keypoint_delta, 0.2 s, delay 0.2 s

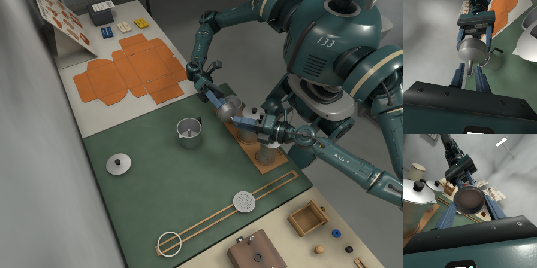R 76 684 588, 49 0 -87, -56 -77 -31, 65. L 117 681 526, -89 20 42, 29 95 15, 25. Base. Camera 1674, 0 82 58, 100 0 0

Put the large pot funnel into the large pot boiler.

R495500508497493498504507503 L507500486501505501498497501 B500500500
